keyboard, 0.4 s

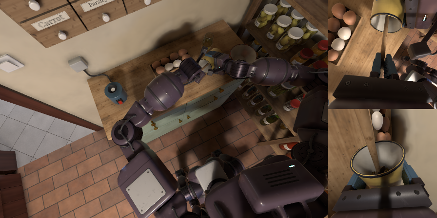R 210 698 496, -57 52 64, -27 -85 45, 80. L 117 653 391, 28 88 39, 74 6 -67, 11. Camera 810, -6 95 31, 100 6 0

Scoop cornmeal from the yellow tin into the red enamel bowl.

R> r5 k1 j1 x8 L> a7 r5 s9 i5 e1 j1 x11
